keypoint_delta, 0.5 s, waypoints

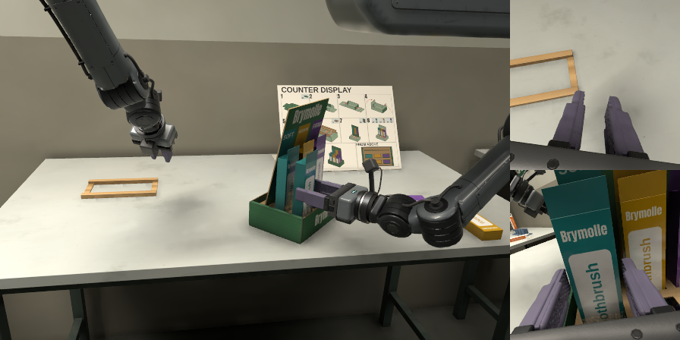R 135 368 882, -81 0 59, 59 0 81, 61. L -227 334 1009, 1 72 69, 98 14 -16, 26. Base. Camera 481, 1 34 94, 100 -3 0

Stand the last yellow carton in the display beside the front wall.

R547500465500500501500500501 L500500500 B500500500
